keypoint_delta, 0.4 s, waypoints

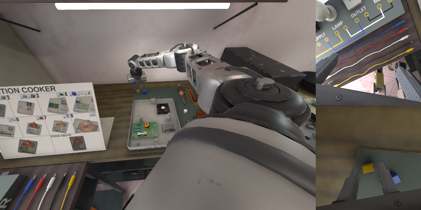R -140 435 604, -10 97 24, 92 0 39, 35. L -468 205 -90, 0 100 0, 62 0 79, 110. Base. Head -52 45. Camera 1286, 0 71 71, 100 0 0

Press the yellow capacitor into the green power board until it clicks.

R498515502501501502501501501 B500500500
